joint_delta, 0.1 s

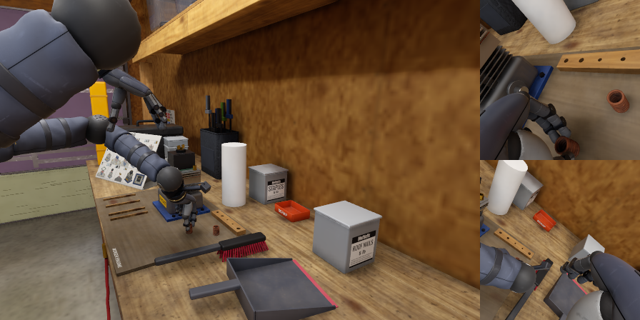R joints 126 8 -83 98 -90 97 -90, 435 73 405, 0 0 -100, 100 0 0, 96, tips 15 -12 123, 21 106 124, 4 106 125, -13 107 122, -28 104 102. L joints 93 26 -115 90 59 -83 122, 602 181 50, 0 0 -100, -65 -76 0, 16, tips 15 -32 124, 24 -62 125, 6 -63 125, -9 -40 63, -21 -39 56. Torso joints 724. Base. Camera 290 -642 482, 52 82 -23, 85 -53 1

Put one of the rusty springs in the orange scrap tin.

L516508514503507497483485t501491497i499507498m499506498r500500497l500500498 B500500500
